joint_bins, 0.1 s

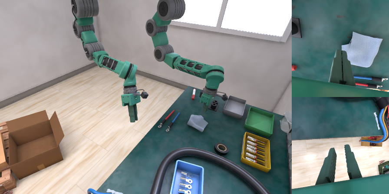R joints -38 -32 69 62 145 83 -56, 444 60 883, 48 15 -87, 84 -34 41, 22. L joints 38 -43 62 78 140 118 -26, 278 455 822, 0 0 -100, 79 -62 0, 0. Torso joints 338. Base. Camera 1031 106 1439, -82 1 -57, -1 100 3

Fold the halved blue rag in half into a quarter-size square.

128 128 128 128 128 128 128 53 128 128 128 128 128 128 128 0 128 128 128 128
